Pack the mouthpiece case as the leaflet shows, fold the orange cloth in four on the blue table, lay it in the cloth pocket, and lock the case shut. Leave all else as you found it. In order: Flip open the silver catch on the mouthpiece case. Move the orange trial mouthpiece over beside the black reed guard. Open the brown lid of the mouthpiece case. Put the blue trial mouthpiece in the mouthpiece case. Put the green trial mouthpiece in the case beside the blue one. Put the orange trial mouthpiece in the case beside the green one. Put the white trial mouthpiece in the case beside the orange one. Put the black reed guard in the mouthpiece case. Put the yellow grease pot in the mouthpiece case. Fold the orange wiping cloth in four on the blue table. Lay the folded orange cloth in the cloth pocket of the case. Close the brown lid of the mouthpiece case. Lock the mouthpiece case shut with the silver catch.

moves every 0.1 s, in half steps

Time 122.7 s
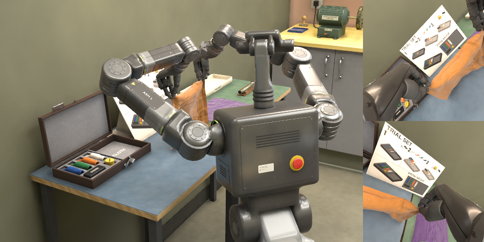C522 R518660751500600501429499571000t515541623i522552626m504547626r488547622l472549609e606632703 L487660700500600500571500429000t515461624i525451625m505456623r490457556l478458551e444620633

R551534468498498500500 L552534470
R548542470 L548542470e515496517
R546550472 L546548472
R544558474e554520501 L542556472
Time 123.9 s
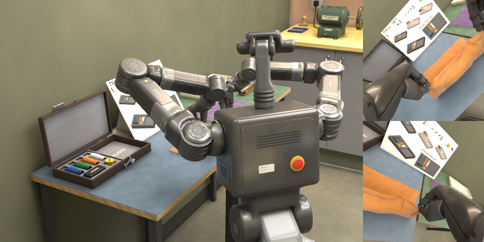C522 R542692737500600500429500570000t515541623i522552626m504547626r488547622l472549609e637645703 L510692686500600500571500429000t515461624i525451625m505456623r490457556l478458551e454624649

hold
L500498498
R498498498 L500498498
hold
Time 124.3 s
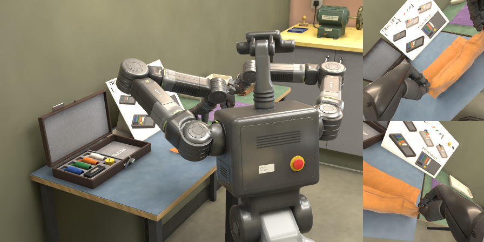C522 R542693736500600500429500570000t515541623i522552626m504547626r488547622l472549609e638646703 L511693686500600500571500429000t515461624i525451625m505456623r490457556l478458551e455625650

hold
hold
R498498498 L498498498
hold
hold
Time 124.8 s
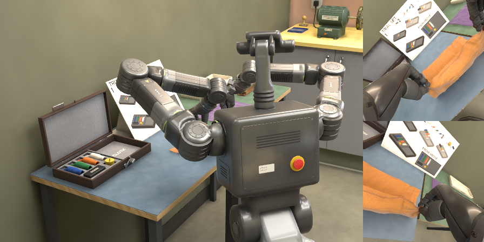C522 R542693736500600500429500570000t515541623i522552626m504547626r488547622l472549609e637646703 L511693686500600500571500429000t515461624i525451625m505456623r490457556l478458551e455625650

hold
R487504509502502500500 L485506509
R472514522 L470514523500502500500
R457524534500504500500 L453522536
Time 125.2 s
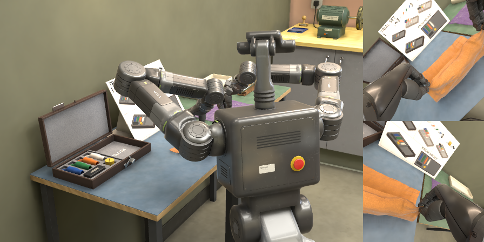C522 R539695739500600501429500571000t515541623i522552626m504547626r488547622l472549609e634647704 L507695689500600500570500429000t515461624i525451625m505456623r490457556l478458551e452627649

R451530538500504500500 L445526541500504500500
R449534536500504500500 L445532539500504500500
R451536534 L447536537e470528482
R453538532 L451538534e477524486
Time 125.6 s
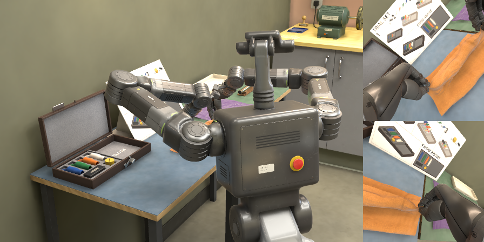C522 R529702747500600500431500572000t515541623i522552626m504547626r488547622l472549609e623651707 L496702697500600499569499427000t515461624i525451625m505456623r490457556l478458551e446633645

R456540530 L454540530
R462540523e448518506 L458540526
R469536519 L466540521
R479532512 L477536516
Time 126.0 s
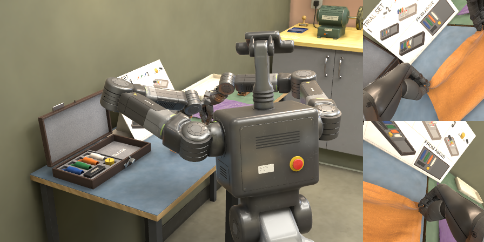C522 R521710752501600500431500572000t515541623i522552626m504547626r488547622l472549609e614655709 L488710702500600499569499427000t515461624i525451625m505456623r490457556l478458551e442638643

R489528507 L489530507
R498518502 L496518502
hold
hold
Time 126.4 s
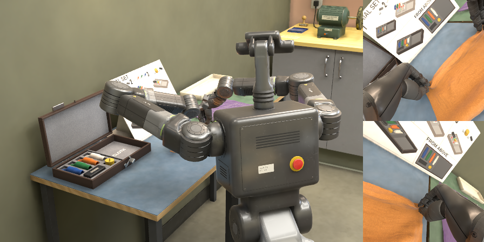C522 R520713753500600500431500572000t515541623i522552626m504547626r488547622l472549609e612657709 L487714703500600499569499427000t515461624i525451625m505456623r490457556l478458551e441641643

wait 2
R500498500
R500498500500502500500t506536479
Rt504530484i497481491m501493495r500502500l500503500 Lt504466482i493516492m499510493r500501501l500500501
Rt502511495i499496497m500505499r499510501l499510501 Lt502485493i498502498m500496499r500501502l501502503
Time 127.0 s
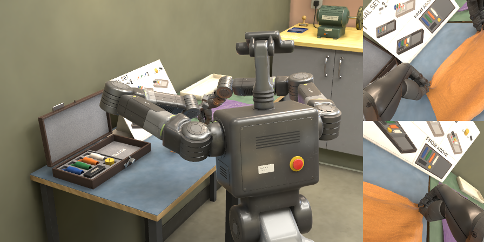C522 R520714753500600500432500573000t515541623i522552626m505547626r488547622l472549609e611657709 L487714703500600499569499427000t515461624i525451625m505456623r490457556l478458551e441641643

Rt500492500i499512500m499510498r500515501l499515500 Lt500505499i499487500m501482501r500502505l501503505
Rt499486502i499513500m498516500r500515500l500516500 Lt499511500i498485500m501480502r500502509l500502505
Rt499482502i498512499m498517500r501511499l501510499 Lt498515501i498484499m501480502l500501503
Rt499490502i499506500m499511501r500505499l501506500 Lt499510501i499492500m500491501l500500502
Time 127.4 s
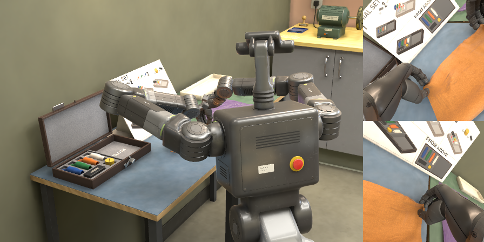C522 R520714753500600500432500573018t515531624i521564626m504562625r487564622l472566609e611657709 L487714703500600499569499428018t515469624i524437625m506436625r490460564l478461557e441641644

Rt500497500m500503500 Lt500503500i500498500m500498500r500500502l501500502
Rt500501500i500499500l500501500
Lt500499500m500502500l501500502
hold
R502488498 L502488498l500500501
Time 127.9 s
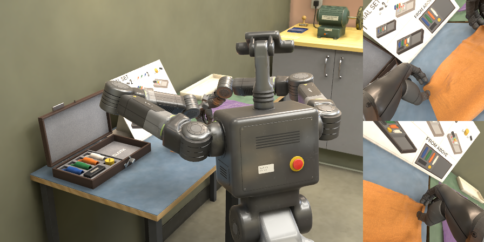C522 R520713753500600500432500573023t515528624i521566625m504566625r487566622l472568609e611657709 L487714703500600499569499428022t515472624i524435625m506434625r490460566l479461559e441641644

R502476498 L502474498t500502500i500498500m500498500
R502464498 L500460498500502500500t500504500i500496500m500496500
R502458498t500499500i500501500m500502500r500502500l500502500 L500454500e497478488
R499452484500498500500t500496500i500504500m500504500r500504500l500504500e498486500 L500458500500512500500e496478482
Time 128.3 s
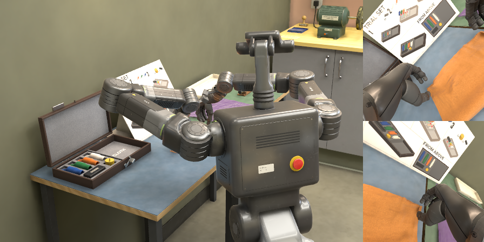C522 R520707753500600501432500573024t515528624i521566625m504566625r487566622l472569609e612655709 L487706703500600499568499427029t515475624i524431625m506431625r490460566l479461559e441638642

R493446464500496500500e502472498 L502468500500524500500
R486462435500494500500e506472498 L502482496500534500500
R480474411502492500500e504472496 L502484498502540500500
R477494392500490500500e500486498 L502488498500542500500
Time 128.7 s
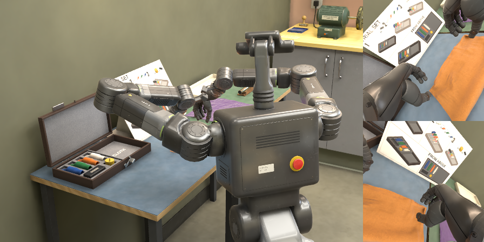C522 R517700739500600501428499570030t515524624i521569625m504569625r487569622l472572609e613649708 L487703703500600500549500413030t515475624i524431625m506431625r490460566l479461559e438636636

R476498388500490500500e494490499 L502490498500542500500
R477500392498490500500e488492499 L500492498500540500500
R477496392500490500500e480488498 L500490500502540500500
R477498390500490500500e472486496 L500490500500540500500
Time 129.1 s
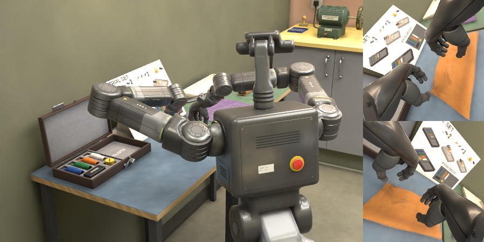C522 R512700718500600501424499565030t515524624i521569625m504569625r487569622l472572609e611647708 L487701703500600500523500403030t515475624i524431625m506431625r490460566l479461559e434638629

R477498390500490500500 L500492500500540500500
R479502391498490500500 L498496502500542500500
R479508395498490500500 L498500502500542500500
R483516415 L498502502500542500500
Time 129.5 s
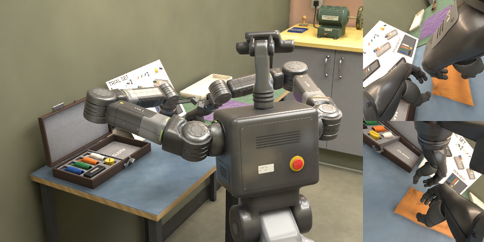C522 R507702697500600501420500560030t515524624i521569625m504569625r487569622l472572609e604646707 L486701704500600499495499400030t515475624i524431625m506431625r490460566l479461559e431640624

R489522441500496500500e468504497 L498506502502540500500
R495518468 L500512502502540500500
R501508486500498500500 L500514500500540500500
L502512500500534500500
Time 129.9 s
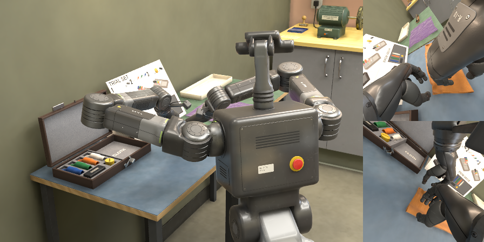C522 R506705691500600501419500559030t515524624i521569625m504569625r487569622l472572609e599646706 L486704704500600499468499405030t515475624i524431625m506431625r490460566l479461559e429643621

L502508500500526500500
L502506498500514500500
hold
L502498498
hold
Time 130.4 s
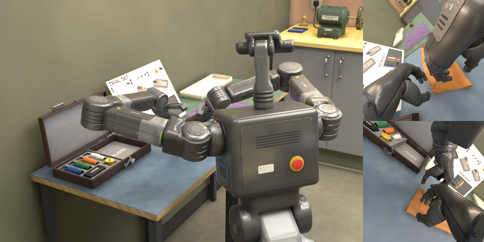C522 R506705691500600501419500558030t515524624i521569625m504569625r487569622l472572609e599646707 L486705704500600500460500408030t515475624i524431625m506431625r490460566l479461559e428645621

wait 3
L504498498
R504498500
hold
L504498500
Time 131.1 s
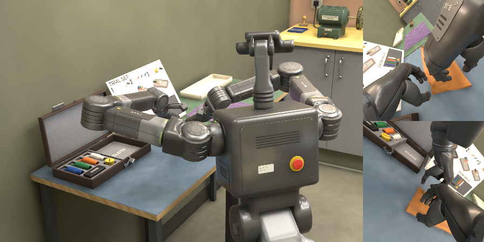C522 R506705691500600501419500558030t515524624i521569625m504569625r487569622l472572609e600646707 L486705704500600500460500408030t515475624i524431625m506431625r490460566l479461559e428645621

hold
hold
R501510494500506500500 L508508497500508500500
R501522490500514500500 L512520495500514500500e501506506
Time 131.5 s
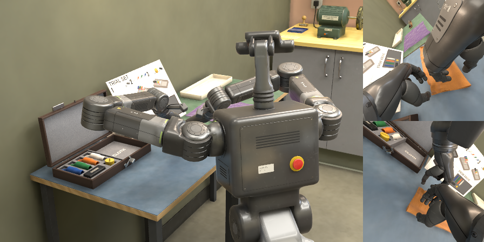C522 R506706691500600501420500560030t515524624i521569625m504569625r487569622l472572609e599647707 L487706704500600500457500410030t515475624i524431625m506431625r490460566l479461559e428645621

R499534486500518500500 L515534493500520500500e501510508
R499538486500520500500 L518538494500520500500e503512514
R501534490500514500500 L514534495500514500500
R503528494500508500500 L508526495
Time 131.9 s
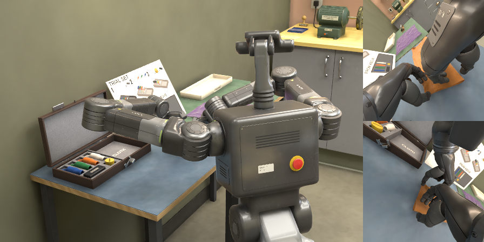C522 R506713689500600501428500569030t515524624i521569625m504569625r487569622l472572609e594650706 L489713703500600499448499415030t515475624i524431625m506431625r490460566l479461559e429647623

R504514498 L504514498
R502504498
hold
L502498498500502500500
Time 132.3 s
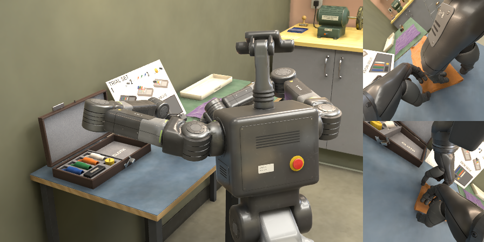C522 R506715689501600501428500569030t515524624i521569625m504569625r487569622l472572609e594652706 L489715703500600499448500415030t515475624i524431625m506431625r490460566l479461559e429648624

R502498498
hold
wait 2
R502502500 L504502500
R502506500 L502506500
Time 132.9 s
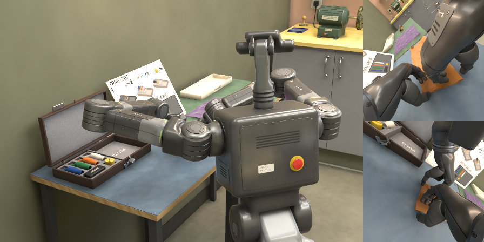C522 R506715689501600501428500569030t515524624i521569625m504569625r487569622l472572609e594652706 L489715703500600499447500415030t515475624i524431625m506431625r490460566l479461559e429648624

R502508500 L502508500
R502508498t500504500i500497500m500497500r500496500l500497500 L502508498t500497500i500502500m500502501
R502508500t500505500i500496500m500496500r500495500l500495500 Lt500496500i500504500m500503501
R500508502t500505500m500496500r500495500l500495500 Lm500503501
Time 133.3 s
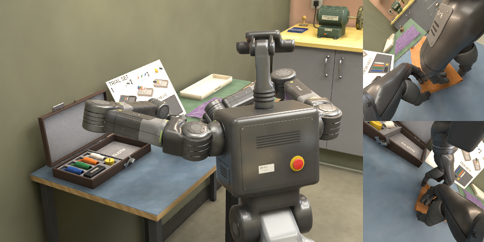C522 R505715689500600501428499569024t515528624i520567625m504567625r487566622l472568609e594652706 L490715703501600500447501415025t515473624i524433625m506433625r490460566l479461559e429649624

R498508502t500505500i501496500m500496500r500495500l500495500 L500508496t500496501i500504501m500504501
R498508502t500504500m500496500r500495500l500495500 L500508496498500502500t500497500i500504500
R500508502t500504500i500497501m500496501r500495500l500495500 Lt500496500i500505500m500504501
R498506502t500504500i500498501m500496501r500495500l500495500 Lt500495500i500506500m500505501
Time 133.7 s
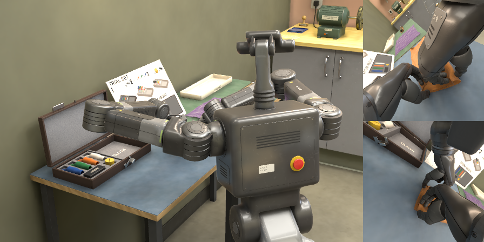C522 R504715690499600501428499569015t515532624i521562625m504562625r487560622l472562609e593653706 L490715704500600501447501415017t515470624i524437625m506438625r490460566l479461559e429649624

R498508502t500505500i500497501m500495500r500495500l500495500 Li500505500m500504500
R498508502t500504500i500496500m500495500r500494500l500495500 Lt500495500i500506500m500505500
R500506502t500505500i500497501m500495500r500494500l501495500 Lt500495500i500506500m500505500
R500506502t500506500i500497501m500495500r500494500l501495500 L499508494t500494500i500506500
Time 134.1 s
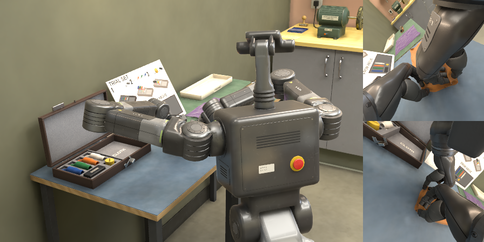C522 R503715691500600501428499569006t515535625i521556625m504555625r487553622l472556609e593653706 L490715704500600501447501415007t515465625i524443626m506444625r490460566l479461559e429649624

R498508502i500496501m500495500r500494500l500495500 Lt500494499i500501499m500504500
R498508504t500507499i500495500m500495500r500495500l500495500 L499508494t500493499m500505500
R498508504t501508499i500495500m500495500l500495500 L500506496t500493499
R498506502t501504499i501495499m500494500 L500506496m500499500
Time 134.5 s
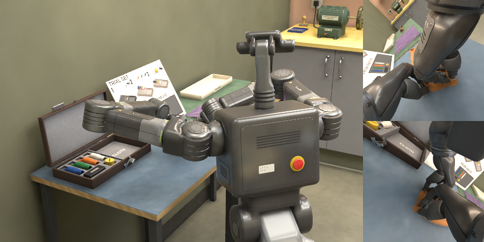C522 R503715692500600501428499569000t514536626i521551626m504551626r487547622l472550609e592653706 L490715703500600500447500415002t516461625i524443625m507446626r490460566l479461559e429649624

Rt502515495i500495498m500497498 Lt500489496i499505499m499504498r500500499
Rt504531487i499486494m501493496 Lt502474488i497513496m499512494r500500497l500499498
Rt506545476i497479489m501489493 Lt505462478i496519492m498519490l501500497
Rt506547474i497477488 Lt505460476i496519491m498520489r500500497l501500497
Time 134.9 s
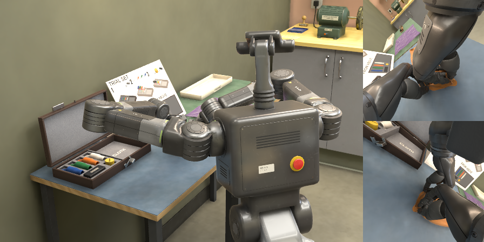C522 R502715692500600501428500569000t516538626i522550625m505551626r487547622l472549609e592653706 L489715703500600500447500415000t517459624i526447624m507447625r490460564l479461557e429649624

L502506498i495517491r500500497l501499497
R504506500 Li494516492r500500497l500500498
Lr500500497l500500498
Li495517492r500500497l500500498
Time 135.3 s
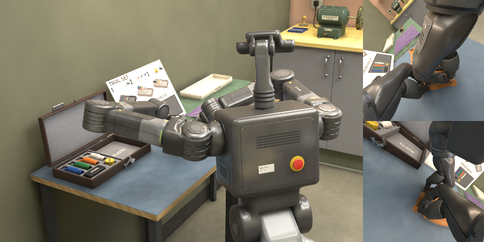C522 R502715692500600501428500569000t515539626i521551626m506552626r487547622l472549609e592653706 L489716703500600500447500415000t518458624i527448624m506449624r490460560l479461554e429649624

R504498500 L502496498i493515492l500499498
R504488500 L502486498t504461477i493516492m498518489r500499497l500499498
R504472502m499486493 L502470500i498519491l500499498
R504458502 L504458502
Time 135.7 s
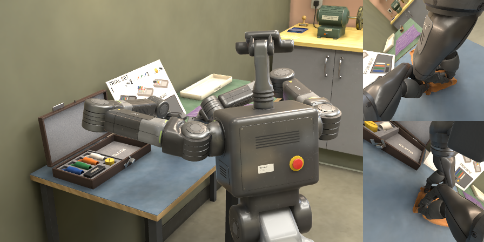C522 R502712692501600500428500569000t515539625i521551626m505551626r487547622l472549609e593652706 L489712703500600500447499415000t517451622i525444626m505462617r490459557l479459552e429648623

R506456501 L506454501m499509495r499499499l500499499
R506464501 L506460501t505468480m500503500
R504478502 L504476502i496523489r499499499
L502490502i496524489m500503498r500498499
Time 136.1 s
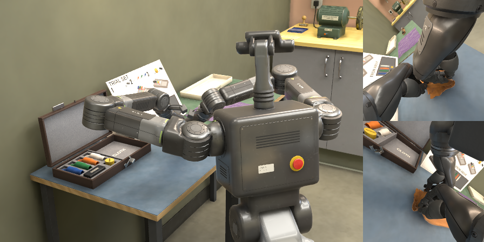C522 R503706693501600501428500569000t515540625i521552626m504549625r487547622l472549609e594648706 L490706704500600500447499415000t515450622i523442626m505463618r490458556l478459551e429646623

Lt505468479
hold
hold
R507506493 L501512494
R511516489 L501528492
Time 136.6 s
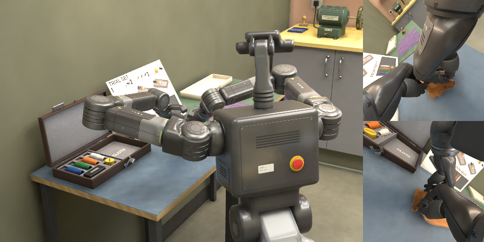C522 R503707693501600501428500569000t515540625i521552626m504549625r487547622l472549609e594648706 L490707704500600500447500415000t515450622i523442626m505463617r490457556l478459551e429646623

R515526487 L501538490
R517528485 L499534490t505469480m500502499
R517528485e502510502 L499522494t503481489i497515494m500494503r500501502l500500501
R515524487 L500508496t501507500i500499498m501483506r500501504l500501503
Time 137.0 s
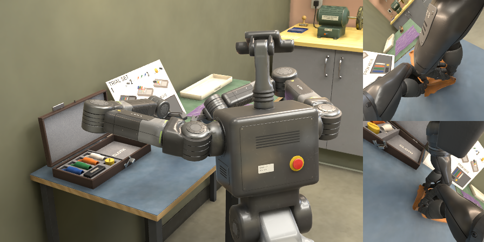C522 R505712690500600501428500569000t515541625i521552626m504549626r487547622l472549609e595651706 L490713702500600499447499415000t515450622i523442626m505462617r490457556l478458551e428649623

R511514491 L502490502t500525503i500487499m501471507r500504507l501502507
L505478508502498500500t500529503i500485499r500502508l501502506
L509478513504498498500t498531503i499486500e505488508
L513488513506498498500t499513500i500495500m500489502l500500502
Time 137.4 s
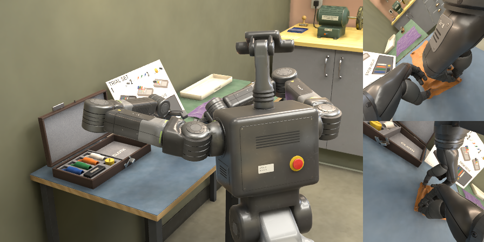C522 R507714689501600501428500569000t515541625i521553626m504549625r487547622l472549609e595652706 L491711703501600501447501415030t515476625i523428625m506435624r490460565l479461558e429648623

L511494509t500503500l500500502
Lt500498500r500500501
R502498498
hold
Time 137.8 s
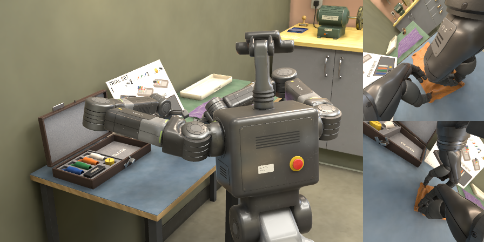C522 R506714689501600501428500569000t515541625i521553626m504549625r487547622l472549609e595652706 L492710705501600502448503415037t515479625i524427625m506428626r490460566l479461560e429647624

hold
L506508498
L508516497
L508520497
L504518498
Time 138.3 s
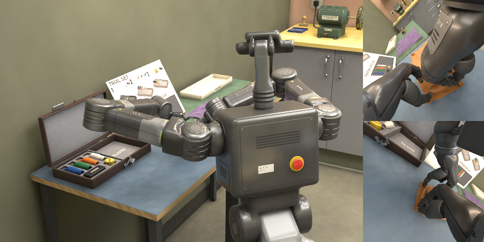C522 R507714689501600501428500569000t515541625i521553626m504549625r487547622l472549609e595652706 L492713704501600502448503415036t515479625i524427625m506428626r490460566l479461560e429648625

hold
L502504498
hold
hold
L502500500
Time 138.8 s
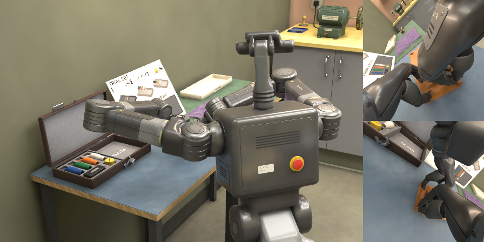C522 R507714689501600501428500569000t515541625i521553626m504549625r487547622l472549609e595652706 L493715704501600502448503415036t515479625i524427625m506428626r490460566l479461560e429649625

L502504500
L502508500
L502510498
L502512498t499499500
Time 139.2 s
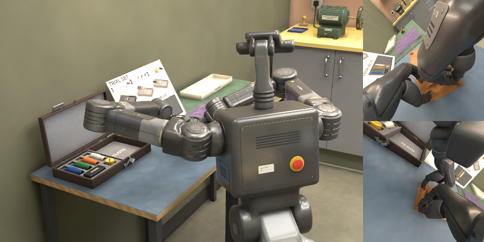C522 R507714689501600501428500569000t515541625i521553626m504549625r487547622l472549609e595652706 L493715704501600503448503415037t515479624i524427625m506428626r490460566l479461560e429649625

L502510498
Lt500495500i500504500m500506500
hold
Li500504500
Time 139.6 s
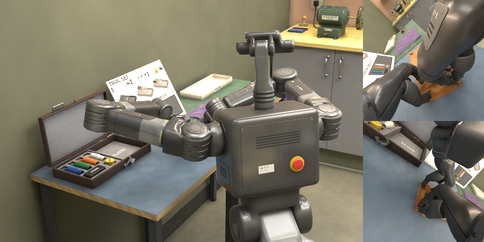C522 R507714689501600501428500569000t515541625i521553626m504549625r487547622l472549609e595652706 L493715704501600502448502415032t515478625i524431625m506433626r490460566l479461560e429649626

Lt501500500i500504500m500506500
L502508498i500504500m500506500
Li500504500m500506500
Li500504500m500506499
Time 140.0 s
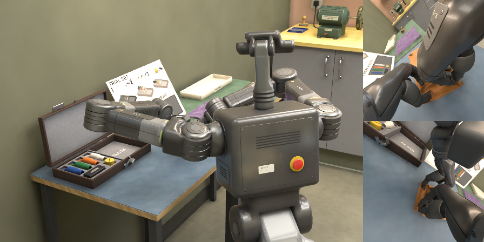C522 R507714689501600501428500569000t515541625i521553626m504549625r487547622l472549609e595652706 L493715705501600502448502415027t515479624i524435625m506439626r490460566l479461560e429649626

Li500504500m500506499
Lt500499500i500504500m500505500
L502508498i500504500m500505500
Li500504500m500505500
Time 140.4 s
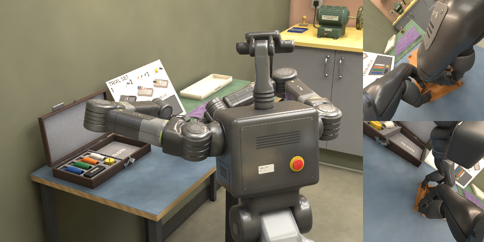C522 R507714689501600501428500569000t515541625i521553626m504549625r487547622l472549609e595652706 L493715704501600502448502415021t515479624i524440625m506445625r490460566l479461560e429649626

Li500505500m500505500
Li500505500m500505500
L502510498i500505500m500505500
Li500505500m500505500
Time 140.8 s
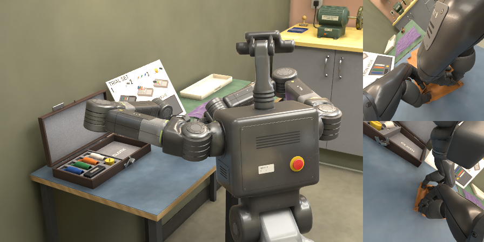C522 R507714689501600501428500569000t515541625i521553626m504549625r487547622l472549609e595652706 L493715705501600502448503415016t515479624i524446626m506451626r490460566l479461560e429649626

Li500505500
Lt500499500i500505500
Li500506499
Lt501488498i499504498m500504497r500500499l500500499
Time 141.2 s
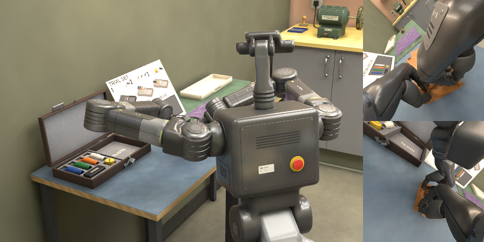C522 R507714689501600501428500569000t515541625i521553626m504549625r487547622l472549609e595652706 L493715705501600502448503415012t515479624i524451625m506454625r490460566l479461560e429649626

L500508496t502471493i496510495m499511493r500500497l500500497
Lt504458484i494516492m498516489l501500497
L502508498t505460482i495515491m498515489r500500497
Lr500500497l501499498
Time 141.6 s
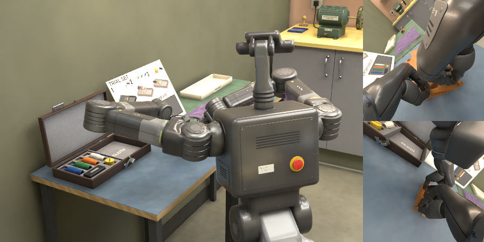C522 R506714689501600501428500569000t515541625i521553626m504549625r487547622l472549609e595652706 L492716704501600502448503415000t516470623i523455624m505458623r490460563l479461557e429650626

Ll501500498
Lt504462482r500500497l500500498
Lt504462482i493518490r500500497l500500498
Ll500500498
Lr500499497l500499498
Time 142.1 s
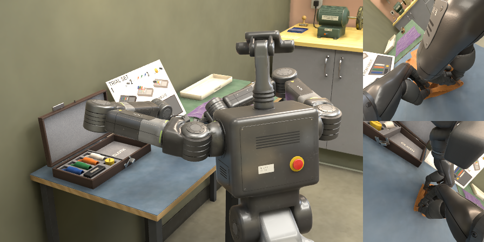C522 R506714689501600501428500569000t515541625i521553626m504549625r487547622l472549609e595652706 L492716705501600503448503415000t516468623i523454624m505458623r490460559l479460554e429650626

R502494500 L504504498t504461481l500499498
R502480500 L504494498
R504468504 L504480500r499499499l500499499
R509458507 L506464501l500499499
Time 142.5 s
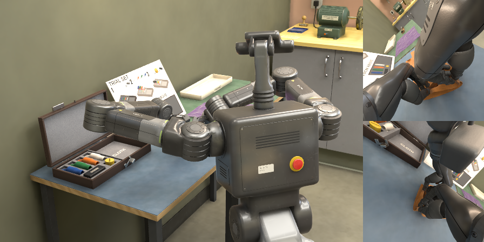C522 R507711689501600500428500569000t515541625i521553626m504549625r487547622l472549609e595650706 L493715705501600502448502415000t517468623i524454624m505458623r490459557l478459552e429649625

R509460509 L506454505r500499499
R506474505 L509454507r500498499
L506466505
L504480504
